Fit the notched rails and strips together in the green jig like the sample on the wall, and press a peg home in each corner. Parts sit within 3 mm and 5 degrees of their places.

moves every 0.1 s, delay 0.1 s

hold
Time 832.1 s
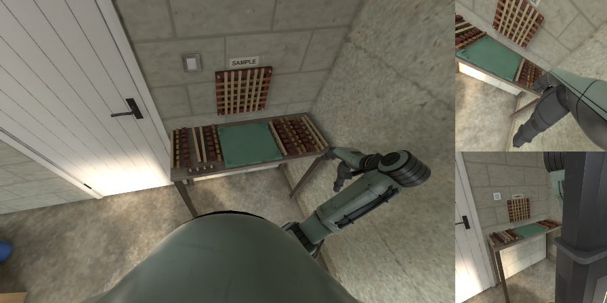C553 R597646337500600500502500600115t519487648i527625649m505626650r484626645e548648276 E501553

E500495
E500486
E500481
E500485
hold
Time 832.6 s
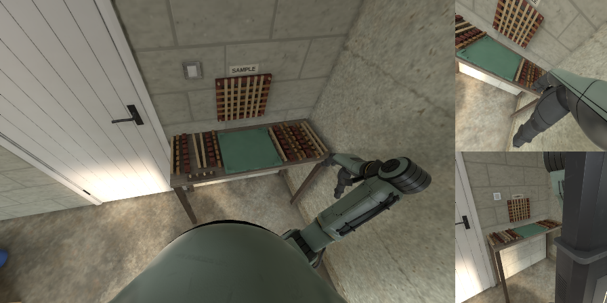C550 R597647336500600500502500600115t519487648i527625649m505626650r484626645e548649275 E501550

hold
hold
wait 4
Ri498500500m500490500r500497500
Ri496500500m500464493r500471500
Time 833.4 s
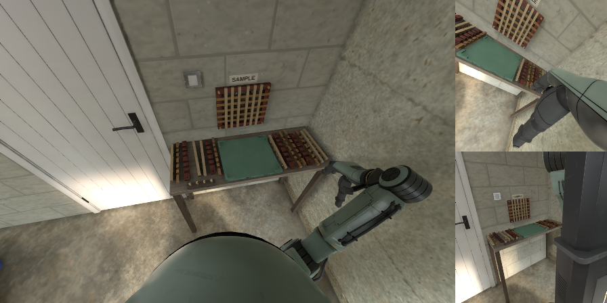C549 R597647336500600500502500600115t519487648i527625649m505624650r484626645e548649275 E501549

Ri494500499m501437468r501436480
Ri494500499m502441451r502430450
Rm504465449r503454442
Rm503489471r502486458
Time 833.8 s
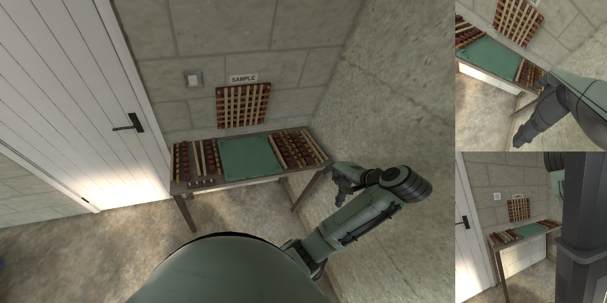C549 R597647336500600500502500600084t519487647i520625648m508555603r486550601e548649275 E501549

Rm500497488r501498480
Rm500499496r500500491
hold
B500500502
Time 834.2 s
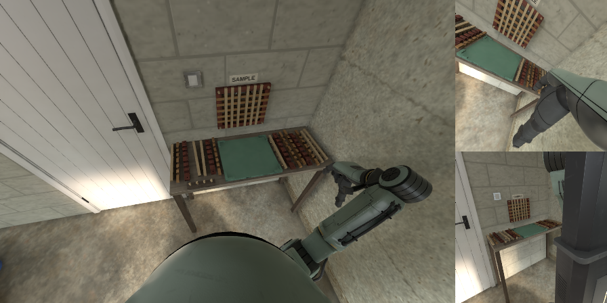C549 R597647336500600500502500600082t519487647i520625648m508552590r486549580e548649274 E501549

B500500505
B500500508
B500500512
B500500515
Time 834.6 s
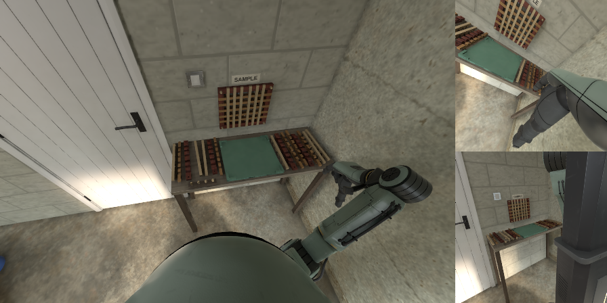C549 R597647336500600500502500600082t519487647i520625648m508552590r486549580e548649275 E501549

B500500519
B500500522
R499500501 B500500525
B500500528
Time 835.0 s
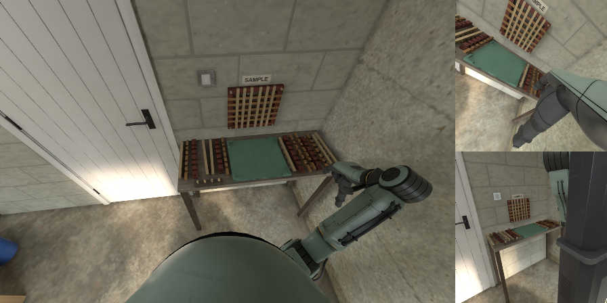C549 R597647336500600500502500600082t519487647i520625648m508552590r486549580e548649275 E501549

B500500531
B500500534
B500500537
B500500540
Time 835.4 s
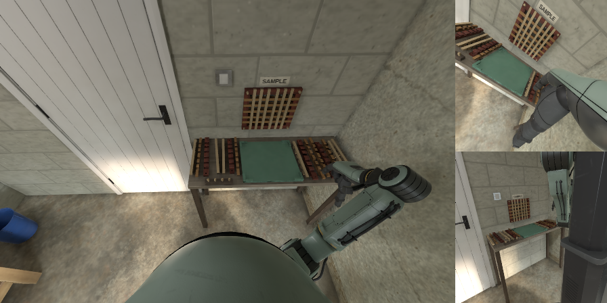C549 R597647336500600500502500600082t519487647i520625648m508552590r486549580e548649275 E501549

B500500543
B500500546
B500500548
B500500550
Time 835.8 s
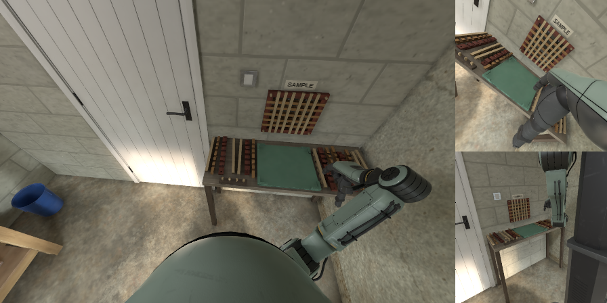C549 R597647336500600500502500600082t519487647i520625648m508552590r486549580e548649275 E501549

B500500553
B500500556
B500500558
B500500559
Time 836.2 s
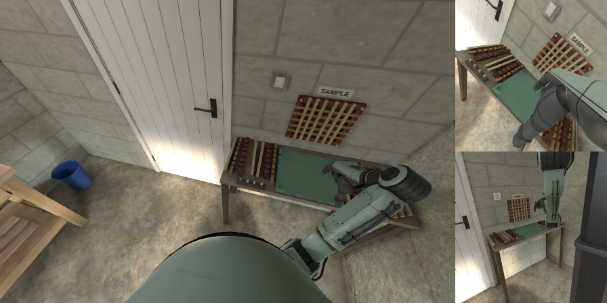C549 R597647336500600500502500600082t519487647i520625648m508552590r486549580e548649275 E501549

R499500500 B500500561
B500500563
B500500564
B500500566
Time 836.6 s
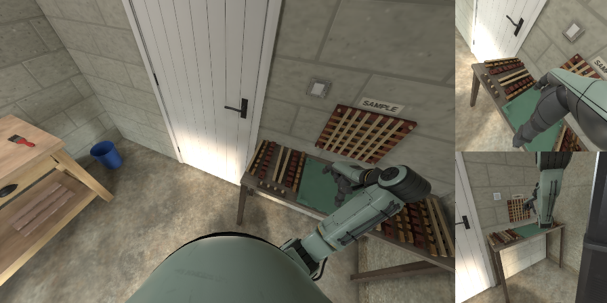C549 R597647336500600500502500600082t519487647i520625648m508552590r486549580e548649275 E501549

B500500567
B500500568
B500500569
B500500570
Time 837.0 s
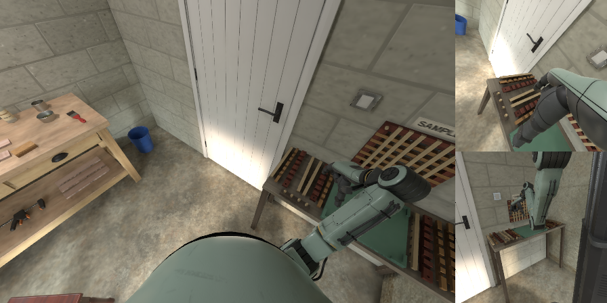C549 R597647336500600500502500600082t519487647i520625648m508552590r486549580e548649275 E501549

B500500571
B500500572
B500500572
B500500572
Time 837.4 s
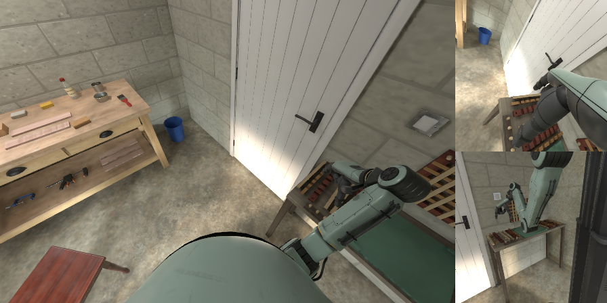C549 R597647336500600500502500600082t519487647i520625648m508552590r486549580e548649275 E501549

B500500572
B500500571
B500500572
B500500571
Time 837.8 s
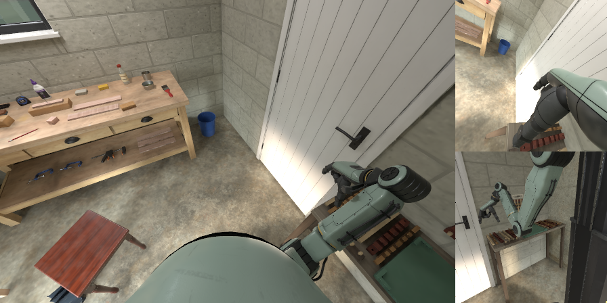C549 R597647336500600500502500600082t519487647i520625648m508552590r486549580e548649275 E501549

B500500570
B500500569
B500500569
B500500567
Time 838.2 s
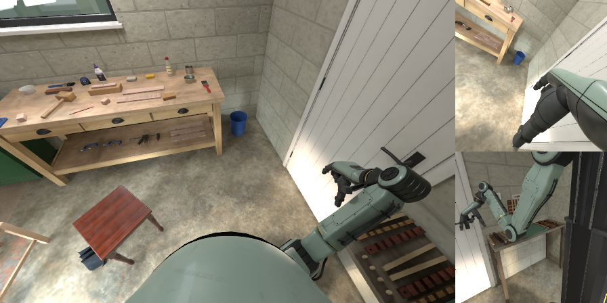C549 R597647336500600500502500600082t519487647i520625648m508552590r486549580e548649275 E501549

B500500566
B500500565
B500500564
B500500562
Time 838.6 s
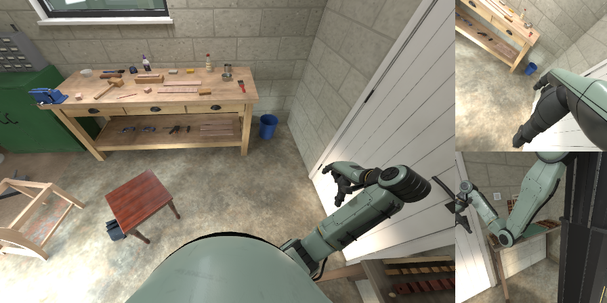C549 R597647336500600500502500600082t519487647i520625648m508552590r486549580e548649275 E501549

B500500559
B500500557
B500500556
B500500554
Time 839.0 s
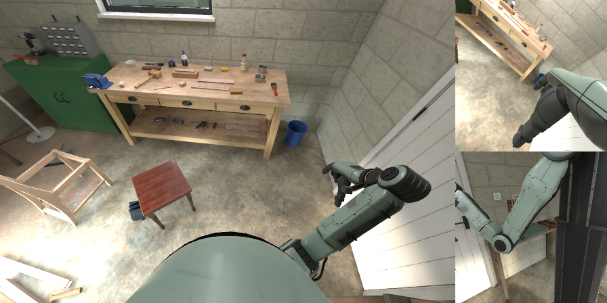C549 R597647336500600500502500600082t519487647i520625648m508552590r486549580e548649275 E501549

B500500551
B500500548
B500500546
B500500544
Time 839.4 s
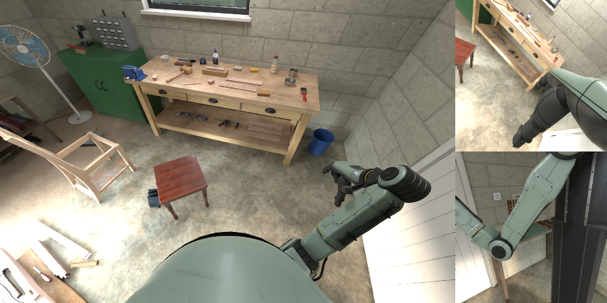C549 R597647336500600500502500600082t519487647i520625648m508552590r486549580e548649275 E501549

B500500541
B500500538
B500500534
B500500532
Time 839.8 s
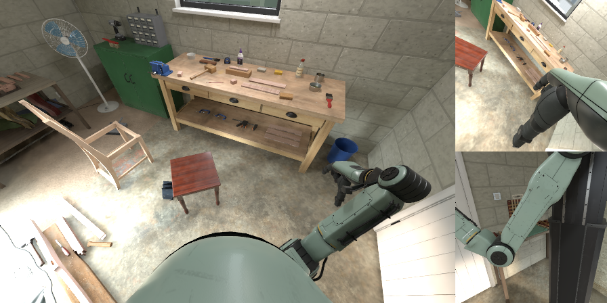C549 R597647336500600500502500600082t519487647i520625648m508552590r486549580e548649275 E501549

R501499499 B500500529
B500500526
R500500500 B500500522
B500500519
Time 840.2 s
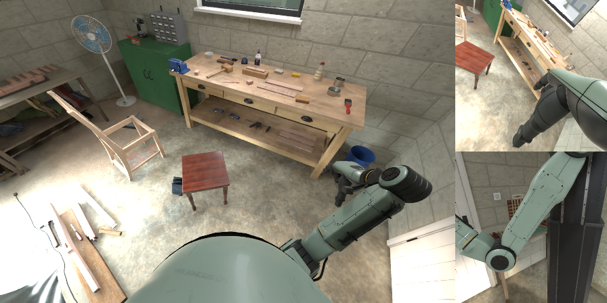C549 R597647336500600500502500600082t519487647i520625648m508552590r486549580e548649275 E501549

R500500500 B500500516
R501500499 B500500513
B500500509
B500500505
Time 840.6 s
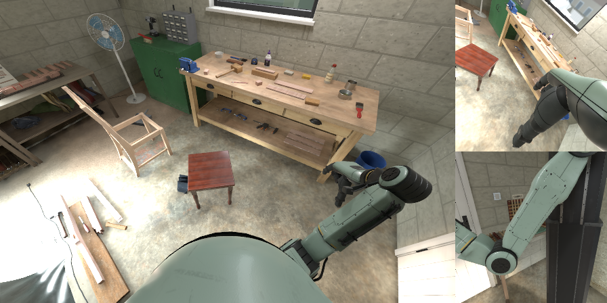C549 R597647336500600500502500600082t519487647i520625648m508552590r486549580e548649274 E501549

hold
B495500501
B485500500
B473500500
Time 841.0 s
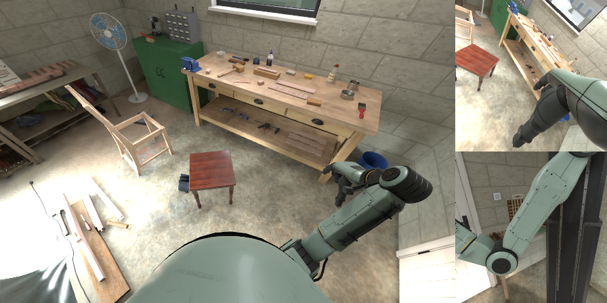C549 R597647335500600499502501600082t519487647i520625648m508552590r486549580e548649273 E501549

B464500500
B455500500
B449500500
B445500500
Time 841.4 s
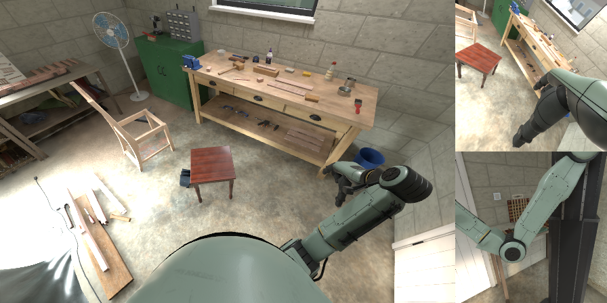C549 R597647336500600500502500600082t519487647i520625648m508552590r486549580e548649274 E501549

B444500500
B445500500
B449500500
B454500500
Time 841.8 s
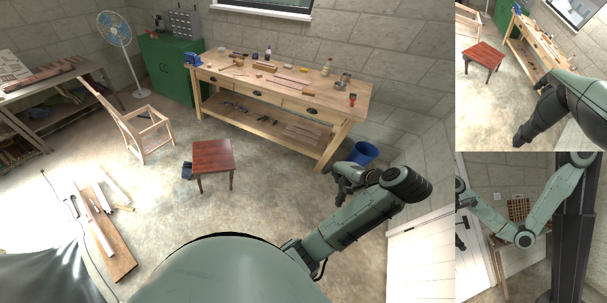C549 R597647336500600500502500600082t519487647i520625648m508552590r486549580e548649275 E501549

B462500500
B473500500
B484500500
hold
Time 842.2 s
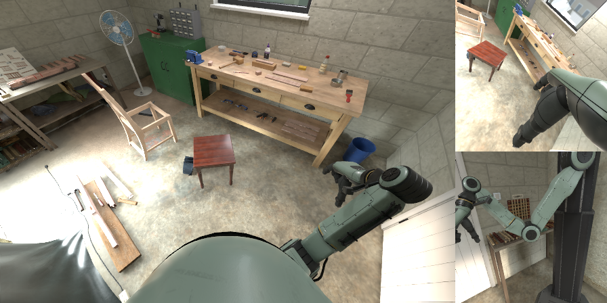C549 R597647336500600500502500600082t519487647i520625648m508552590r486549580e548649275 E501549

B499500497
B501500493
B501500489
B500500485
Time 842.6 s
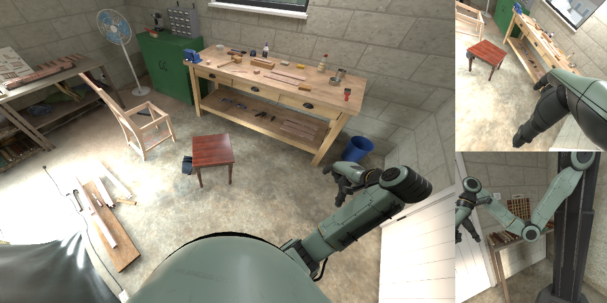C549 R597647336500600500502500600082t519487647i520625648m508552590r486549580e548649274 E501549

B500500481
B500500478
B500500475
B500500471
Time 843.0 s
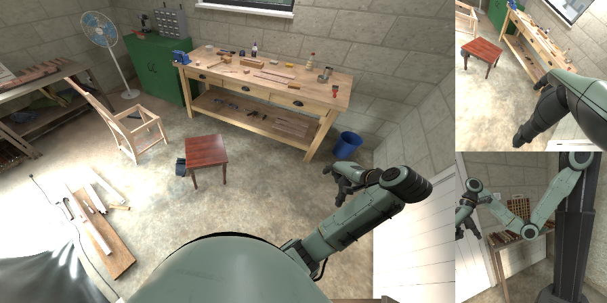C549 R597647336500600500502500600082t519487647i520625648m508552590r486549580e548649274 E501549

B500500467
B500500463
B500500460
B500500457
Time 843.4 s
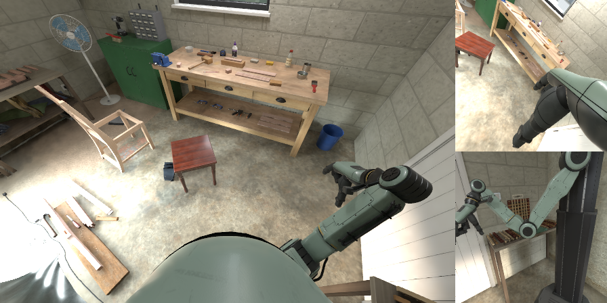C549 R597647336500600500502500600082t519487647i520625648m508552590r486549580e548649274 E501549

R500500499 B500500454
B500500450
B500500448
B500500446
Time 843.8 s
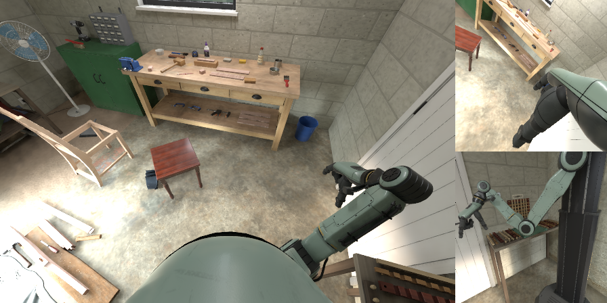C549 R597647335500600500502500600082t519487647i520625648m508552590r486549580e548649274 E501549

B500500443
B500500440
R501499500 B500500439
B500500437
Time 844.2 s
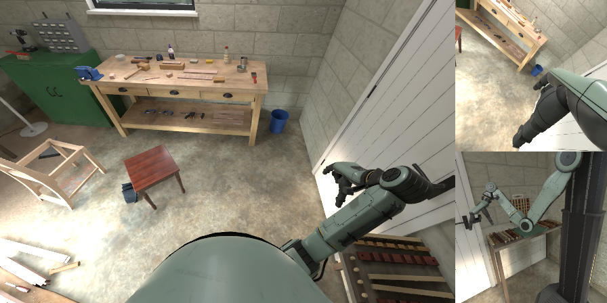C549 R597647335500600500502500600082t519487647i520625648m508552590r486549580e548649274 E501549

B500500434
B500500433
B500500432
B500500431
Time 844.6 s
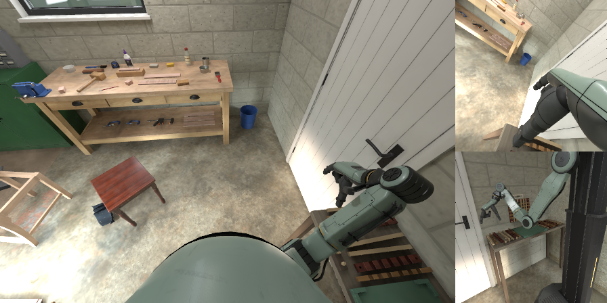C549 R597647335500600500502500600082t519487647i520625648m508552590r486549580e548649274 E501549

B500500430
B500500429
B500500429
B500500429
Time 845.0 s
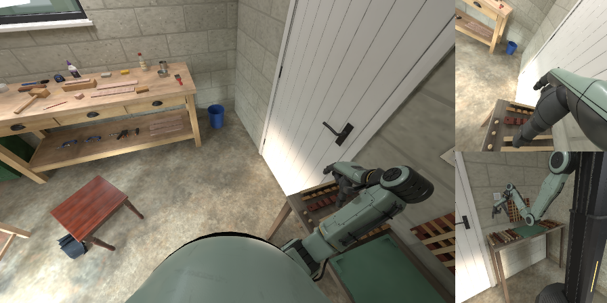C549 R597647335500600500502500600082t519487647i520625648m508552590r486549580e548649274 E501549

B500500429
B500500429
B500500430
B500500430
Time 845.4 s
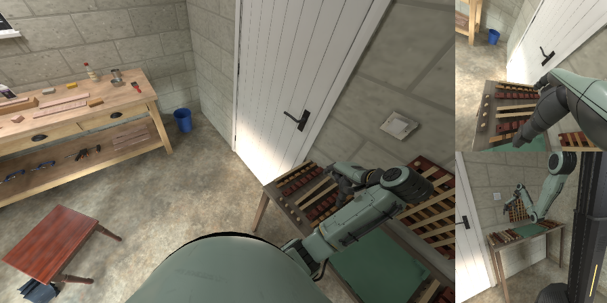C549 R597647335500600500502500600082t519487647i520625648m508552590r486549580e548649274 E501549

B500500431
B500500432
B500500434
B500500435
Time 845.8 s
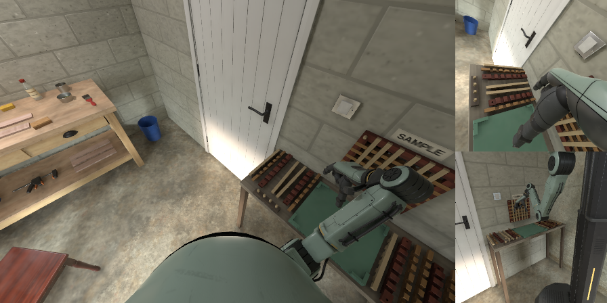C549 R597647335500600500502500600082t519487647i520625648m508552590r486549580e548649274 E501549

B500500437
B500500438
B500500440
B500500443
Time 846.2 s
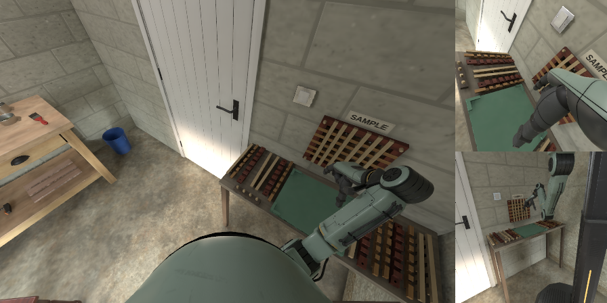C549 R597647335500600500502500600082t519487647i520625648m508552590r486549580e548649274 E501549

B500500446
R499500500 B500500448
B500500451
B500500454
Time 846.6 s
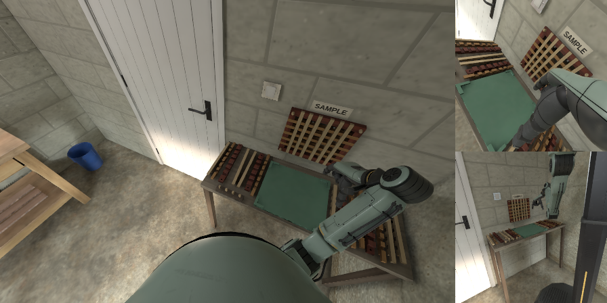C549 R597647335500600500502500600082t519487647i520625648m508552590r486549580e548649274 E501549

B500500457
B500500460
B500500464
B500500468
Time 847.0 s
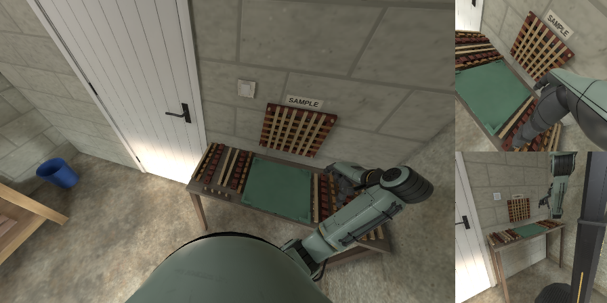C549 R597647335500600500502500600082t519487647i520625648m508552590r486549580e548649274 E501549

B500500471
R499500501 B500500474
B500500478
B500500482
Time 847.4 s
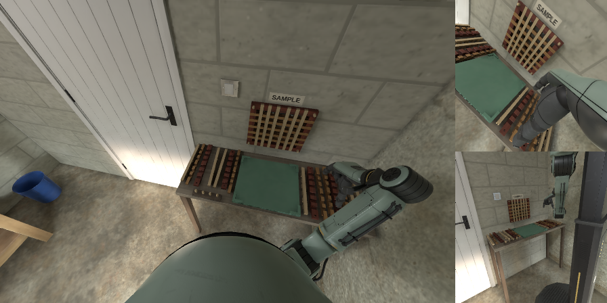C549 R597647336500600500502500600082t519487647i520625648m508552590r486549580e548649274 E501549

B500500486
B500500490
B500500494
hold
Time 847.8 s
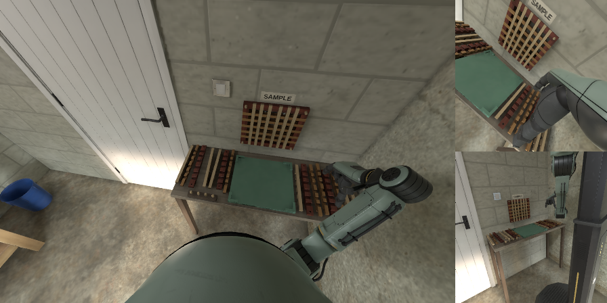C549 R597647336500600500502500600082t519487647i520625648m508552590r486549580e548649275 E501549

hold
hold
R500501500
R500507500e500507500
R500515500e500516500
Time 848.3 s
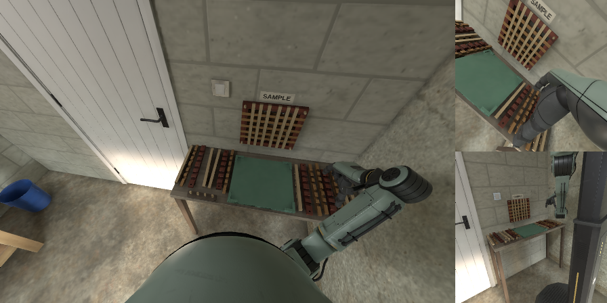C549 R597647336500600500502500600082t519487647i520625648m508552590r486549580e548649274 E501549

R500522500e499521500
R500525500e497523498
R500524500e498522499
R499521500e500521500
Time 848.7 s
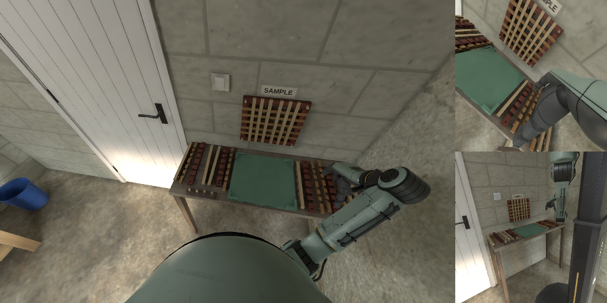C549 R597649336500600500502500600082t519487647i520625648m508552590r486549580e547650274 E501549

R499520500e500521500
R500517500e502519501
R500509500e503513502
R500502500
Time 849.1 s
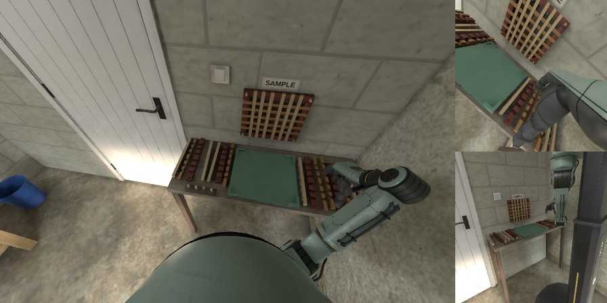C549 R597647336500600500502500600082t519487647i520625648m508552590r486549580e548649274 E501549

hold
hold
hold
hold
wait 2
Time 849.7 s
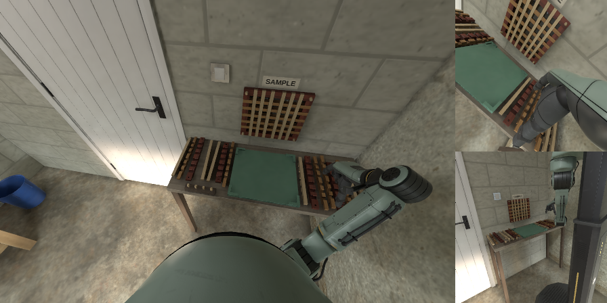C549 R597647336500600500502500600082t519487647i520625648m508552590r486549580e548649274 E501549

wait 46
R504503502500505500500t500503501i500491502
R509507506500511500500t500506501i500487502
R513511510501518500500t500509501i500486501
R518514513501524500500t500510500i500488500
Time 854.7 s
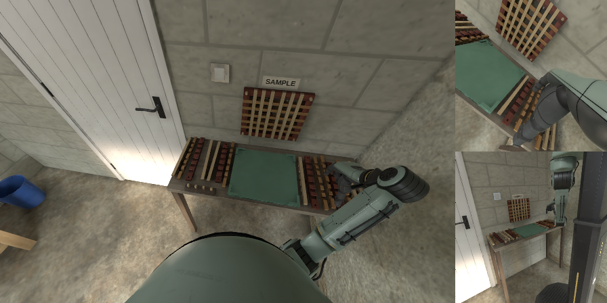C549 R600649338499600500513500599073t520491649i520614650m508552590r486549580e546650275 E501549

R521517515500528499500t500510500i500489500
R522517516500530499500t500511500i500489500
R523518516501531498500t500511500i500489500
R524518516501531498500t500511500i500489500
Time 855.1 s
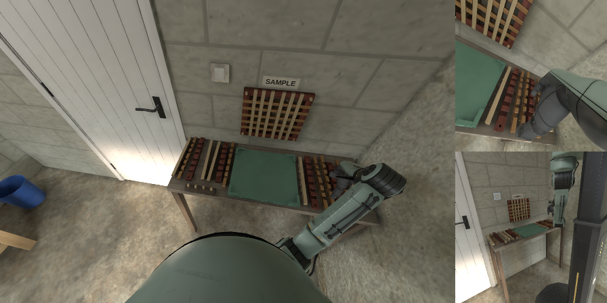C549 R609656344499600500554500584053t520504649i520600650m508552590r486549580e542652277 E501549

R523518517501531498500t500511500i500489500
R523518517501531498500t500511500i500489500
R523519517500531498500t500511500i500494500
R523519517500531498500t500510500i500495500
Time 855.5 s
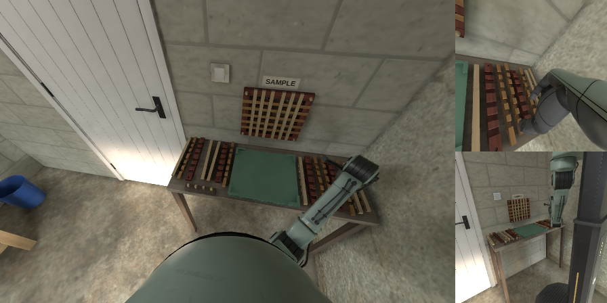C549 R620665351500600501586499551033t520518649i520587650m508552589r486549580e540650284 E501549

R523521517500531498500t500510500i500496500
R523523517500531498500t500501500i500496500
R520525515500527497500t501510498i502486497m500500497r500500497
R517525513500523498500t500501500i500499500m500501500r500499500
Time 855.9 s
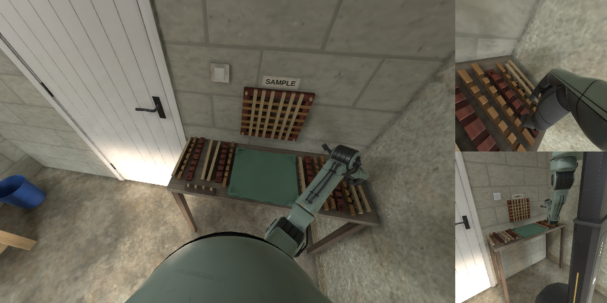C549 R630674358501600500600499507022t520526649i520583650m508552589r486549580e543643294 E501549

R514524510500519498500i499500500r500500501
R510522507500513498500t500507499i500496499m500501500r500500499
R505518504500507499500t500501500i500502500m500500501r500500501
hold
